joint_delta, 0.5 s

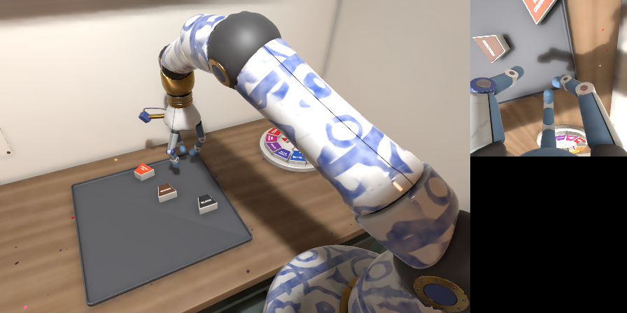R joints -26 57 -27 66 25 62 47, 637 122 866, -1 -1 -100, 67 -75 0, 40, tips 0 -53 147, 13 8 147, -14 8 147. Torso joints 524. Base. Camera -7 309 1385, 69 -36 -63, -45 -89 3

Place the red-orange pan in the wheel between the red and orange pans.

R472619488254521611739501t500499500i500500501m500500500 B500500500
